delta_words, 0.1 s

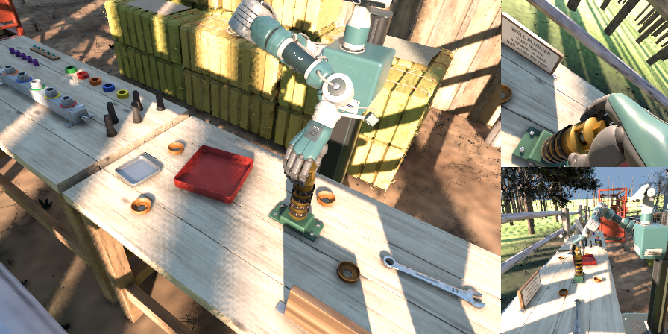R 174 547 614, 0 100 -1, -64 0 -77, 49, tips 15 15 125, 21 79 126, 4 79 126, -12 79 122, -28 81 109. Base. Camera 731, 3 65 76, 100 -5 0

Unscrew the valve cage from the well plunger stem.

R right 0 tipaway 1 cw 30 close 21t500505500i500495500m500494500r500495500l500496500 B500500500
